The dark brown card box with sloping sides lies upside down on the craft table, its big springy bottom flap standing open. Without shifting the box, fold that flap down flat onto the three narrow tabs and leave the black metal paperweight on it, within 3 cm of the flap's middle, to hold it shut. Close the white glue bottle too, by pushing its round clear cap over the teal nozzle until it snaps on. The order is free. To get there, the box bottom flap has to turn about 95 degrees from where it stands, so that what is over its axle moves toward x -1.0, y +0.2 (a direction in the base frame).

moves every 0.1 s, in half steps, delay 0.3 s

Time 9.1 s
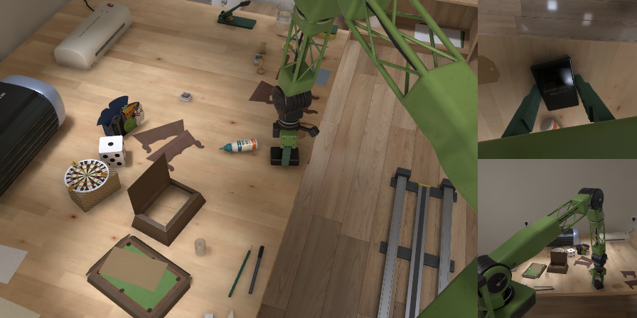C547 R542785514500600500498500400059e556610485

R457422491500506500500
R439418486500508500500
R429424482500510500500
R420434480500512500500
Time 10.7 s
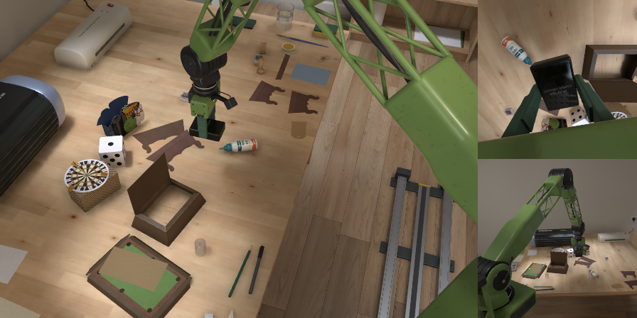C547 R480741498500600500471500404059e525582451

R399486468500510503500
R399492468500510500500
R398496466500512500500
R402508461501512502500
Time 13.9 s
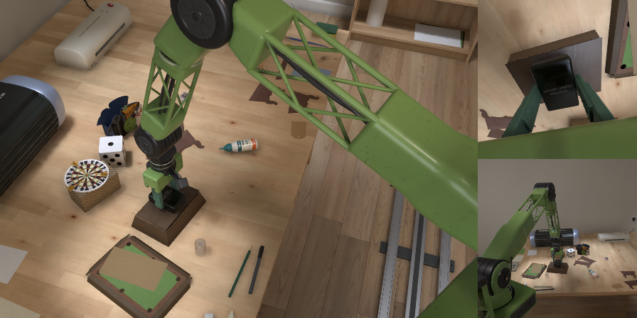C547 R456771459500600500448500414059e495603431

R500500500
R500502500
hold
R498500501
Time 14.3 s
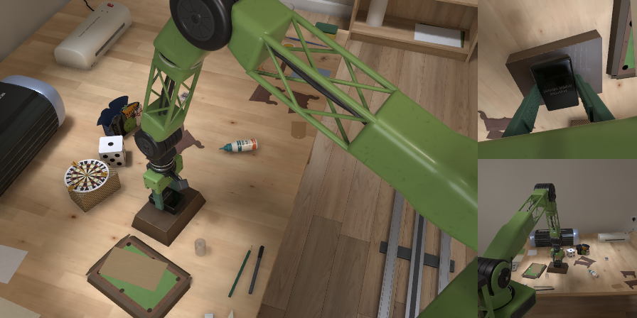C547 R456772459500600500448500414059e495604431

hold
hold
R500498500
hold
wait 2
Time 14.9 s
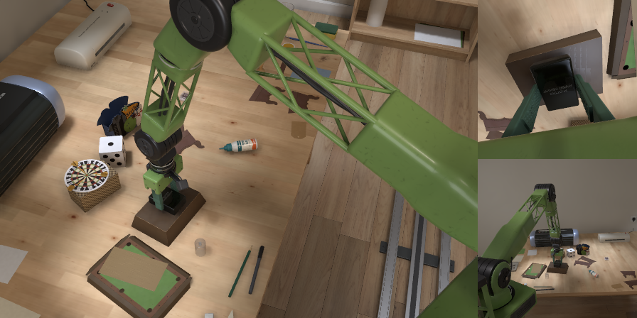C547 R456773459500600500448500414059e495604431

R500500500500500500514
hold
hold
hold
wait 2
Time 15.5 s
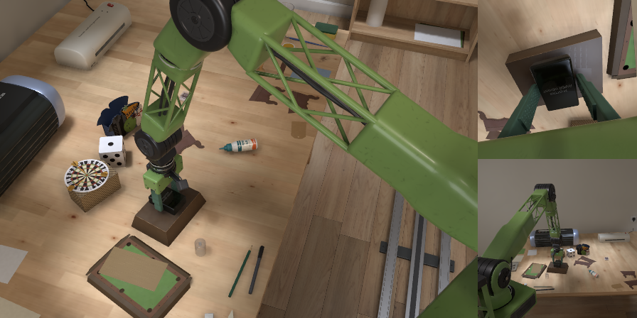C547 R456773459500600500448500414073e495604431

R504482495
R511464488499502498500
R522458475490514497500
R529468465481528497500
R532474463472538495500
R536480458467546491500
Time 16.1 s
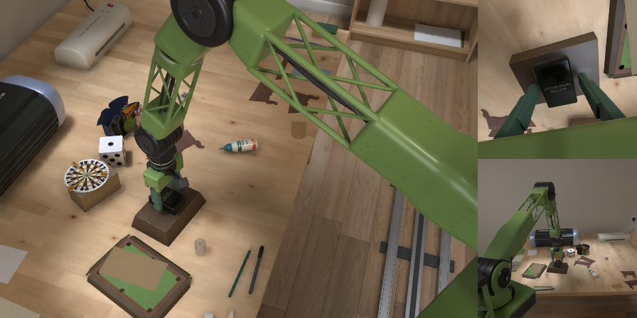C547 R457769458500600500448500415073e496600430

R533486457464548491500
R531490457464548494500
R531492457464550494500
R532496455463550492500
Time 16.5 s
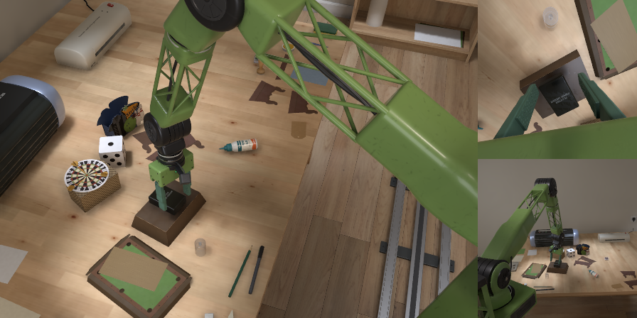C547 R463763451501599484430490429073e500595433

R531500457463548492500
R529502458464548491500
R526504460465550492500
R525508463464550494500
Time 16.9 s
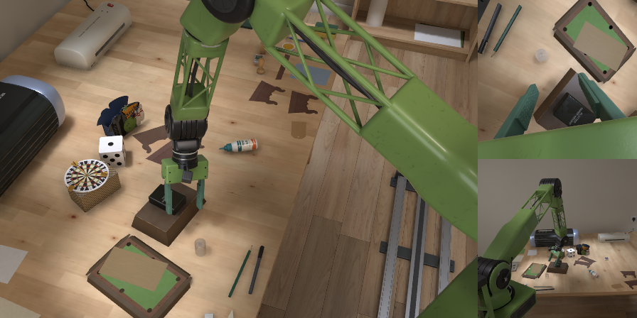C547 R470761440495590457407480469073e505596440

R525514466464550494500
R520520469464548494500
R513524474465546492500
R510526483468542493500
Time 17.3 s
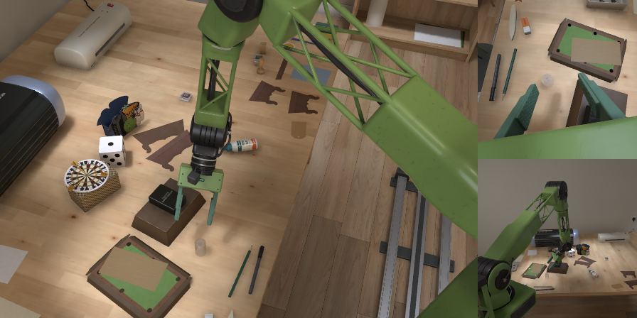C547 R476762431480577439402482510073e510601449

R505524489475534496500
R500518497483524497500
R499510498492512499500
hold
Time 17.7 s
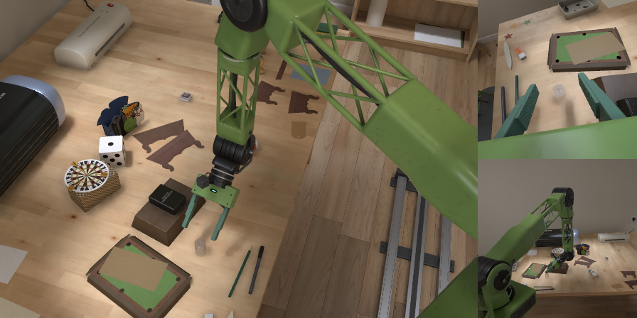C547 R479766426462562432411495546073e514613458

hold
hold
R499516498500500500478
R498534497
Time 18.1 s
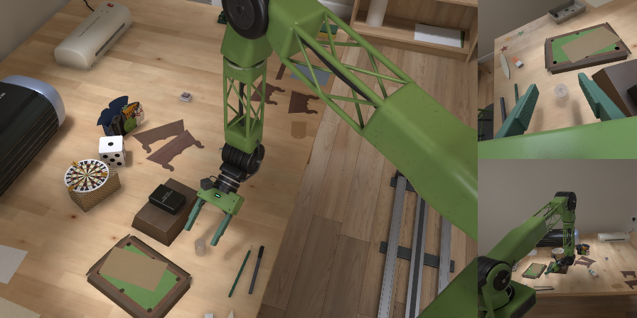C547 R479769425455557432417500555073e515618461

R498546497
R499544498
R500536497
R500524500
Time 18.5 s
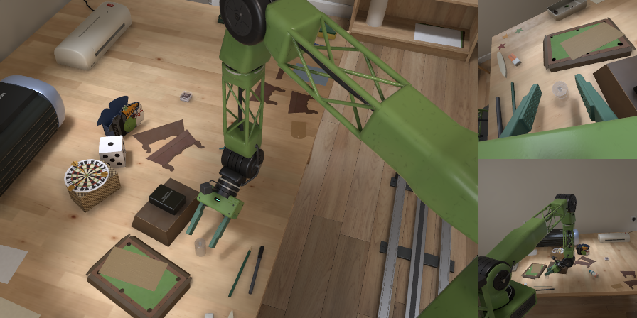C547 R479774425455557432417500555056e514621461

R500512500
hold
hold
hold
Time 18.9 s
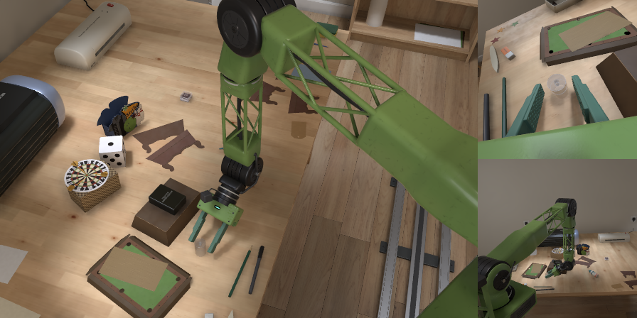C547 R479781424455557432417500555051e513629462

R500500500500500500460
R500500500500500500460
R500500500500500500460
R500500500500500500463
hold
